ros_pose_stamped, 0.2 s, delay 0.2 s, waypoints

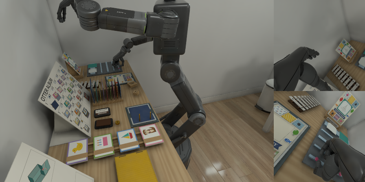R 388 -287 829, 0 0 -100, 93 36 0, 8, tips 17 31 106, 18 63 107, 6 43 74, -10 40 66, -21 39 60. L 562 -6 1268, 1 -5 -100, -100 6 -1, 96, tips 15 12 123, 21 -106 124, 4 -106 125, -13 -107 122, -28 -104 102. Base. Camera 30 986 1419, 14 -83 -54, -99 -13 -5
right_pose: {position: {x: 0.3884, y: -0.2869, z: 0.8288}, orientation: {x: -0.566, y: -0.825, z: 0.001, w: 0.001}}
right_gripper: {position: 0.0076}
right_thumb: {thumb_x: 0.0172, thumb_y: 0.0307, thumb_z: 0.1062}
right_index: {index_x: 0.0179, index_y: 0.0631, index_z: 0.1075}
right_middle: {middle_x: 0.0061, middle_y: 0.0434, middle_z: 0.0742}
right_ring: {ring_x: -0.0099, ring_y: 0.0400, ring_z: 0.0664}
right_little: {little_x: -0.0213, little_y: 0.0385, little_z: 0.0595}
left_pose: {position: {x: 0.5624, y: -0.0064, z: 1.2677}, orientation: {x: 0.686, y: -0.727, z: 0.023, w: 0.015}}
left_gripper: {position: 0.0960}
left_thumb: {thumb_x: 0.0151, thumb_y: 0.0120, thumb_z: 0.1231}
left_index: {index_x: 0.0211, index_y: -0.1057, index_z: 0.1242}
left_middle: {middle_x: 0.0040, middle_y: -0.1063, middle_z: 0.1253}
left_ring: {ring_x: -0.0125, ring_y: -0.1069, ring_z: 0.1216}
left_little: {little_x: -0.0281, little_y: -0.1044, little_z: 0.1022}
base: {forward: 0.0000, left: 0.0000, turn_left: 0.000}

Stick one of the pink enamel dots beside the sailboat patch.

right_pose: {position: {x: 0.3881, y: -0.2850, z: 0.8168}, orientation: {x: -0.566, y: -0.824, z: 0.001, w: 0.000}}
right_gripper: {position: 0.0080}
right_thumb: {thumb_x: 0.0172, thumb_y: 0.0304, thumb_z: 0.1055}
right_index: {index_x: 0.0179, index_y: 0.0632, index_z: 0.1074}
right_middle: {middle_x: 0.0061, middle_y: 0.0442, middle_z: 0.0742}
right_ring: {ring_x: -0.0099, ring_y: 0.0401, ring_z: 0.0666}
right_little: {little_x: -0.0206, little_y: 0.0394, little_z: 0.0587}
left_pose: {position: {x: 0.5619, y: -0.0062, z: 1.2678}, orientation: {x: 0.687, y: -0.726, z: 0.021, w: 0.016}}
base: {forward: -0.0001, left: 0.0006, turn_left: 0.000}
